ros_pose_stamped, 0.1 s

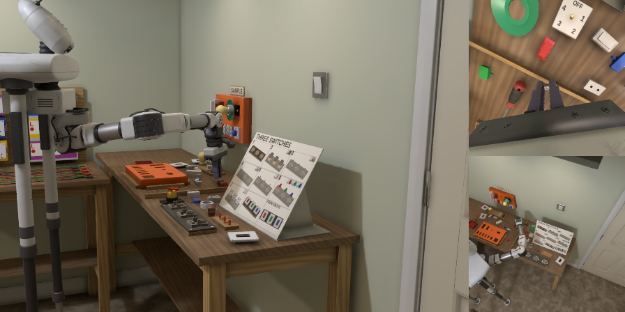R 778 106 925, 9 5 -99, -51 -85 -9, 11. Base. Camera 688 -1881 1348, 8 98 -17, 100 -8 1
pose: {position: {x: 0.7785, y: 0.1059, z: 0.9251}, orientation: {x: -0.962, y: 0.268, z: -0.037, w: 0.037}}
gripper: {position: 0.0111}
base: {forward: 0.0000, left: 0.0000, turn_left: 0.000}

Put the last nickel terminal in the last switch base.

pose: {position: {x: 0.7608, y: 0.0527, z: 0.9252}, orientation: {x: -0.979, y: 0.198, z: -0.033, w: 0.026}}
gripper: {position: 0.0082}
